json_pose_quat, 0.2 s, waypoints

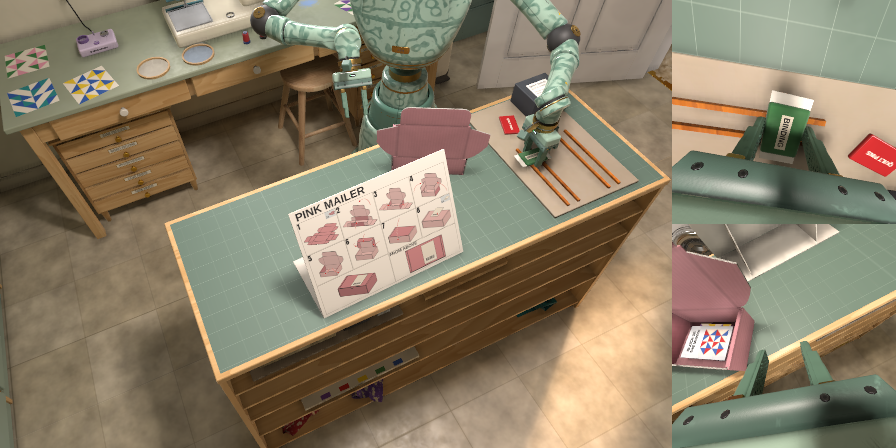R 480 -72 131, 61 27 -74, 40 -92 -1, 45. L 441 464 29, 0 0 -100, -81 -58 0, 51. Base. Camera 1644 225 1220, -56 -18 -81, -26 96 -4
{"right": {"position": [0.480, -0.072, 0.131], "rotation": [0.076, -0.914, -0.191, -0.349], "gripper": 0.045}, "left": {"position": [0.441, 0.464, 0.029], "rotation": [0.002, -0.890, 0.457, 0.001], "gripper": 0.051}, "base": [0.000, 0.000, 0.000]}

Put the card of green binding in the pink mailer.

{"right": {"position": [0.481, -0.072, 0.130]}, "left": {"position": [0.440, 0.464, 0.029], "rotation": [-0.001, -0.890, 0.457, 0.004], "gripper": 0.048}}
